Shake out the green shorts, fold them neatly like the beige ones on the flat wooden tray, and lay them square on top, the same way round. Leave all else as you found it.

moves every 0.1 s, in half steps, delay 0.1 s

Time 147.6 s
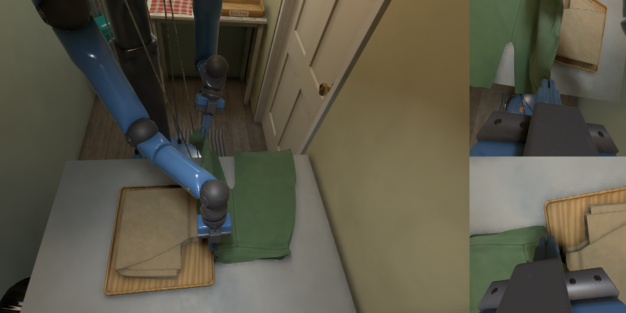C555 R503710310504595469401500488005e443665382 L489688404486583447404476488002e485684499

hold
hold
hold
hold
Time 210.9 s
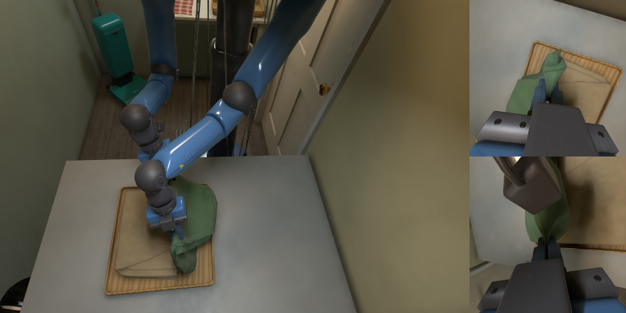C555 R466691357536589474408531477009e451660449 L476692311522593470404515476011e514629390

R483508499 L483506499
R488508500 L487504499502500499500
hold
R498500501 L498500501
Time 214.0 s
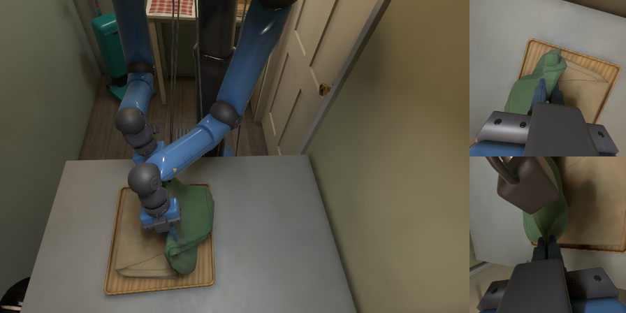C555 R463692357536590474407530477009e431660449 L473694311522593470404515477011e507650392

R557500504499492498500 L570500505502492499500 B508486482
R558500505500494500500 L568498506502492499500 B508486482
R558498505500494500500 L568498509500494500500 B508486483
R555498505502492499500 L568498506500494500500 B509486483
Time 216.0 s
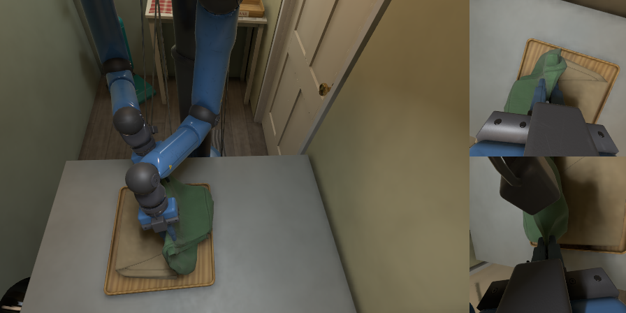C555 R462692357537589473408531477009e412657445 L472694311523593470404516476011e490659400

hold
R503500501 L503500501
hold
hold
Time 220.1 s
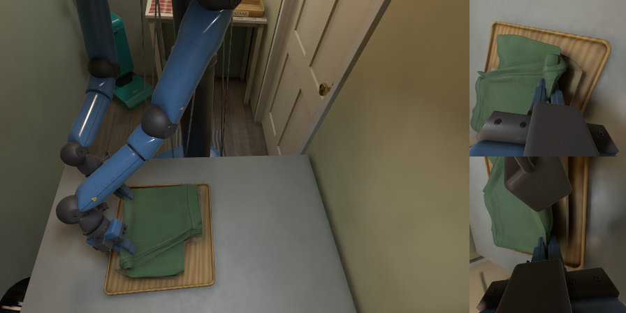C555 R429722354557580479418553479008e401657444 L439722308550584477414545478011e460643376

R500500500
R500500500502500499500 L497500499
R498502501501502497500 L494502499501502497500
R498504504501504497503 L492504498502504496510
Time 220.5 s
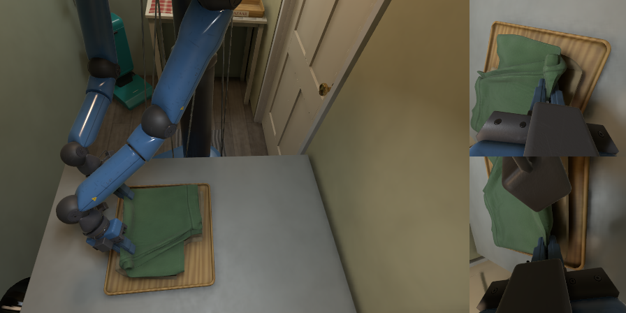C555 R429722354557579478418554480008e401657444 L439722308550583477414546479011e460643375

R498502504 L493502500
R498498501502500499515 L494498499500500500512
R498496501 L494496499
R497496499500500500511 L496496500500500500512
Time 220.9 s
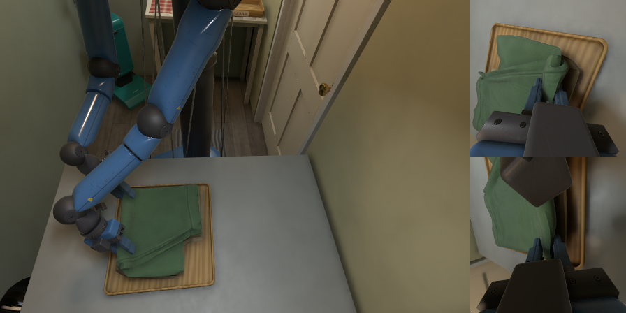C555 R428722354558579478418555481024e401657444 L438722307551583477414547480023e458641374

R497496499
R497494499500500500511 L498496501500500500511
L497496499
R499496498 L497496499
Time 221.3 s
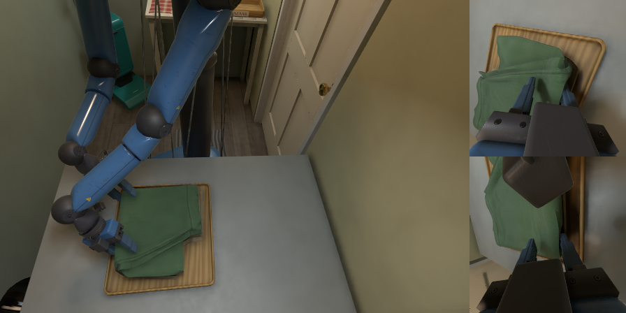C555 R428721354558579478418555481046e401657444 L437721307551583477414547480046e457641374

L498498501
R497498499 L498500501
R493498500 L493500500499500503500
R486498500498500501504 L484498498499500503503
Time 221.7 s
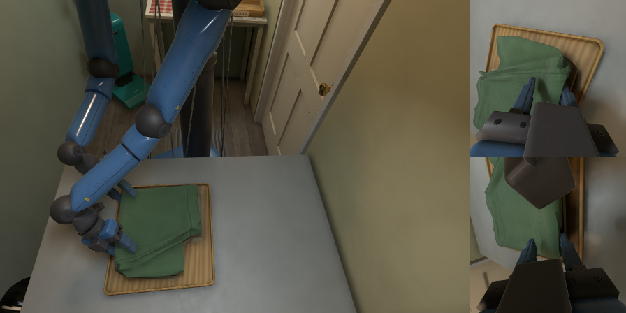C555 R427721354558579478418555481046e401657444 L436721307551583477414547480046e457641374

R479496497499500503500 L477494498499500503500
R475494497499500503500 L472492497499500506504
R473490496499500503500 L471490495499500506500
R475488497499500506500 L472488497499500506500
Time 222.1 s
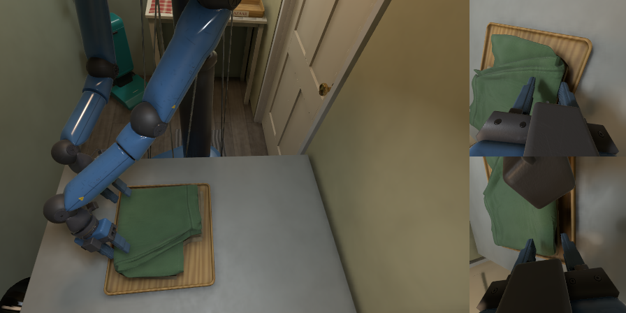C555 R422720353556580478417553481050e399657444 L430720306548584476412544479050e454638372

R475486497499500506500 L472484497499500506500
R477484498499500506500 L475482497499500506500
R479478497498500508500 L477480498498500508500
R480476499498500508500 L480476499498500508500
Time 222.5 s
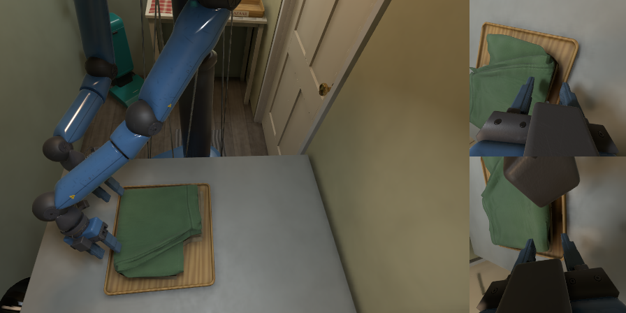C555 R417717352553582477415549480050e399657444 L425717306544586475411540479050e452636372

R482474502498500508500 L487474501498500508500
R486474504498500508500 L488472503498500508500
R489472505499500506500 L491472504499500506500
R492474505499500506500 L492474503499500506500
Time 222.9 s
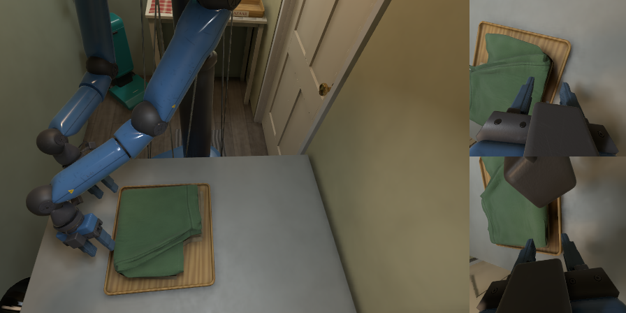C555 R413710353547585476412543480050e399657446 L421710306539589474408534478050e455640375

R492478503499500506500 L494478502
R495482503 L497484502499500503500
L497490502
hold
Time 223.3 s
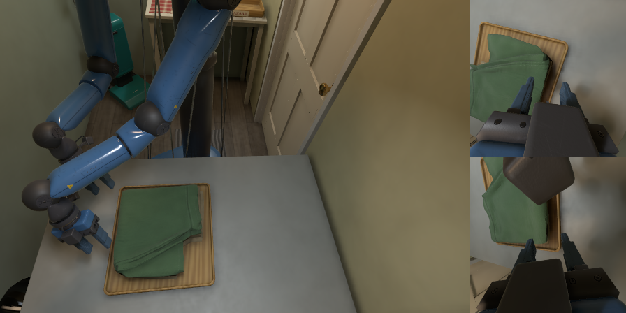C555 R412706353545586475411541479050e399658447 L420707307536589473407531478050e456642376

hold
hold
R494488502499500506503 L499486503498500504503
R489476505498502508509 L501474509498498508508
R486468511498504511500 L507466515498498511500
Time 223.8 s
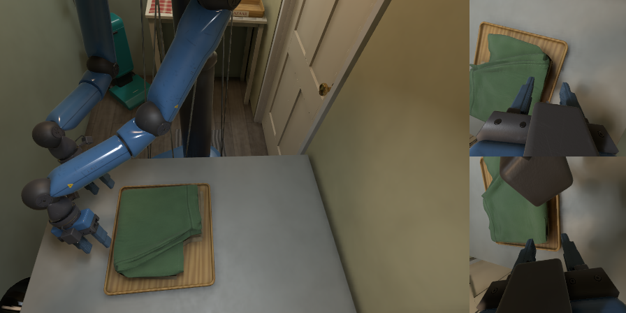C555 R411706354544586475411540479050e399658447 L420705307535590473407530478050e457642377

R482462516497504514514 L511458521496498512512
R477460520497504514500 L518454529497496514500
R475460521497504514505 L522454531497496514505
R476462525497504514500 L525456534497498514500
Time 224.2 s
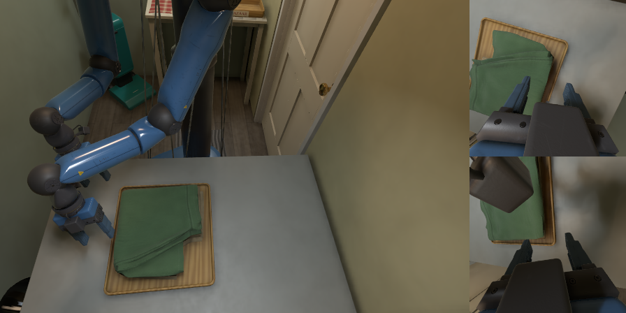C555 R407697357535589472407531481064e400659451 L422696311527592471405520476064e464648383

R476464525497506514505 L526458536496498512505
R474468526498508516500 L528460536496496512500
R474470526499508517505 L530464535496496512505
R475474528498510518500 L533466536495498510500
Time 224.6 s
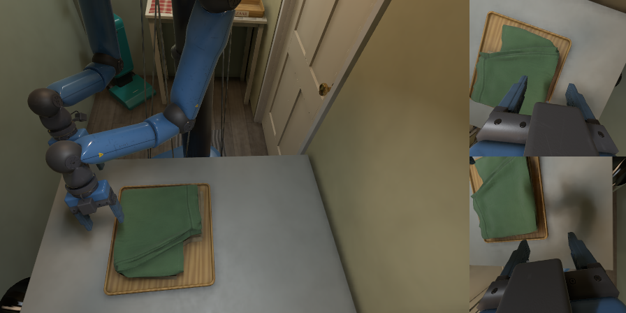C555 R400689363522592468403518486079e401660457 L429686320517594469404508473079e475655393

R476476530498510518504 L537470538495498510504
R477478531498510516500 L539472539495498510500
R477478531498510516503 L539474539497498509503
R477480531498508516500 L539476539497498509500
